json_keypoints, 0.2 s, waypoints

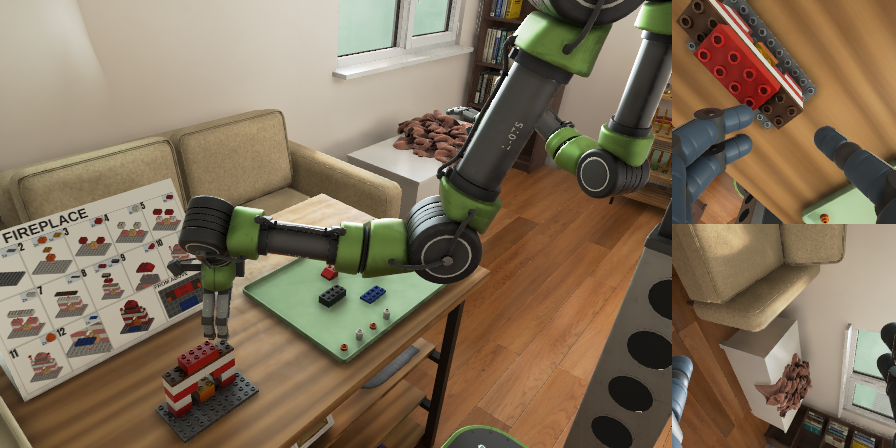R 538 -409 270, 83 -23 -50, 51 -4 86, 126, tips 0 -75 146, 12 74 147, -12 74 147. L 464 481 143, -3 8 -100, 69 -72 -8, 42, tips 0 30 145, 12 -29 146, -12 -29 147. Base. Camera -146 858 751, 58 -64 -50, -72 -69 4
{"right": {"points": [438.2, -382.0, 329.9, 501.5, -406.3, 206.8, 575.4, -412.4, 332.7], "thumb": [0.0, -74.9, 145.6], "index": [11.5, 73.7, 146.7], "middle": [-11.5, 73.7, 146.7]}, "left": {"points": [467.9, 472.0, 262.3, 485.5, 459.0, 140.3, 442.3, 503.5, 145.2], "thumb": [0.0, 30.0, 145.0], "index": [11.5, -29.1, 146.3], "middle": [-11.5, -29.5, 146.6]}, "base": [0.0, 0.0, 0.000]}

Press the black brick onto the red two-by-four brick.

{"right": {"points": [438.0, -382.2, 329.9, 501.2, -406.3, 206.7, 575.1, -412.6, 332.6], "thumb": [0.0, -74.8, 145.6], "index": [11.5, 73.6, 146.8], "middle": [-11.5, 73.6, 146.8]}, "left": {"points": [462.5, 437.1, 257.4, 476.0, 423.3, 135.0, 456.2, 481.6, 141.9], "thumb": [0.0, 29.4, 144.4], "index": [11.5, -28.5, 146.3], "middle": [-11.5, -29.4, 146.8]}, "base": [0.1, -0.1, 0.000]}
